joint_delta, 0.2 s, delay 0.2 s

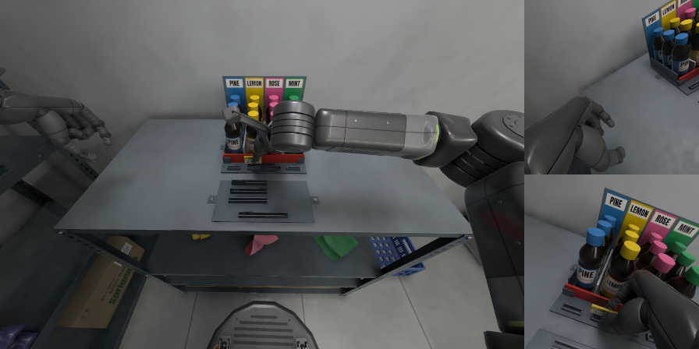R joints 104 24 -89 110 55 -76 101, 513 34 957, 8 33 -94, 100 -6 7, 0, tips 16 37 125, 17 51 125, 6 45 63, -10 43 56, -22 42 50. L joints 126 85 -87 117 93 -81 38, 424 360 1055, 1 -17 -98, -100 -2 0, 22, tips 15 -21 124, 15 -73 126, 6 -43 74, -10 -40 66, -22 -39 59. Torso joints 207. Base. Head 2 40. Camera 141 4 1290, 67 2 -74, 3 -100 0

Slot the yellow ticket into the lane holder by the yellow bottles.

R495501503503498493520500t504515495i501495498m500499501r500500500l500500500 L500500500500500500500499t500500500i500500500m500500500r500500499l500500500
